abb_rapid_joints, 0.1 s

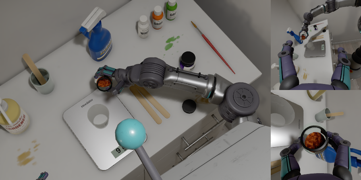R joints 88 35 100 77 -91 -46 23, 510 -80 142, 57 55 -62, 71 6 70, 42, tips 0 -29 96, 8 23 97, -8 25 97. L joints 149 76 61 107 -23 -62 17, 292 170 318, 23 -89 -39, -90 -4 -43, 83, tips 0 50 96, 8 -49 97, -8 -49 97. Torso joints 304. Camera 99 83 1211, 30 -19 -94, -60 -80 -2
T_ROB_R: MoveAbsJ [87.7,34.9,99.5,76.7,-90.7,-45.6,22.9], vmax, fine, tool0;
T_ROB_R: g_MoveTo 42.2;
T_ROB_R: Set_thumb [0.0,-29.2,96.1];
T_ROB_R: Set_index [7.6,23.5,96.6];
T_ROB_R: Set_middle [-7.6,25.1,96.8];
T_ROB_L: MoveAbsJ [149.1,75.6,61.2,107.4,-22.6,-62.3,16.8], vmax, fine, tool0;
T_ROB_L: g_MoveTo 83.2;
T_ROB_L: Set_thumb [0.0,50.0,96.0];
T_ROB_L: Set_index [7.6,-49.4,96.7];
T_ROB_L: Set_middle [-7.6,-49.4,96.7];
Set_torso [303.6];

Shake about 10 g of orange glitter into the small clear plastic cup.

T_ROB_R: MoveAbsJ [87.6,31.5,99.6,74.4,-87.5,-45.9,7.5], vmax, fine, tool0;
T_ROB_R: g_MoveTo 27.2;
T_ROB_R: Set_thumb [0.0,-13.2,93.8];
T_ROB_R: Set_index [7.6,12.2,94.6];
T_ROB_R: Set_middle [-7.6,11.6,94.6];
